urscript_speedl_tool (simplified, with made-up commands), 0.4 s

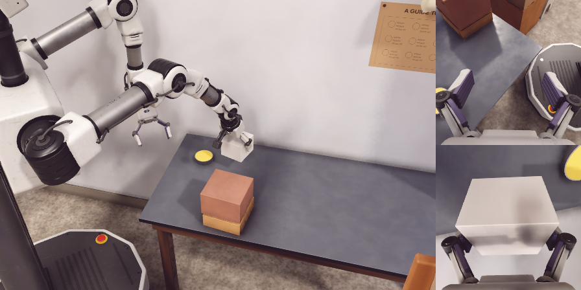R 46 1062 1337, 19 94 28, -83 0 55, 87. L -244 1002 1281, 31 60 -74, -92 0 -38, 96. Camera 1170, -2 62 78, 100 2 0

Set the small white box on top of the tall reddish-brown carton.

right: speedl(in_tool([0.013, -0.011, -0.038, -0.01, 0.00, -0.04]), a=5)
right: rq_move(29)
left: speedl(in_tool([0.000, 0.000, 0.000, 0.00, 0.00, 0.00]), a=5)
left: rq_move(0)
